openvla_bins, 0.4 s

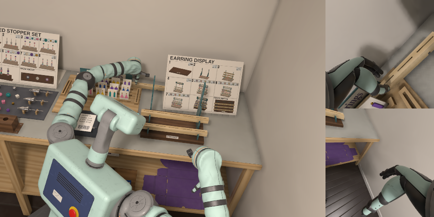R 153 290 1065, -36 76 54, 87 6 48, 81, tips 13 -10 103, 18 89 104, 3 90 105. L -152 -165 1752, -11 71 69, -6 69 -72, 30, tips 12 -18 105, 17 -61 105, 3 -61 106. Base. Camera 1089, 11 -75 -65

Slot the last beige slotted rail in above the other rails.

128 128 128 128 128 128 255 128 128 128 128 128 128 128 128 128 126 141 139 127 129 127 94 128 128 128 128 128 128 128 128 128 128 128 128
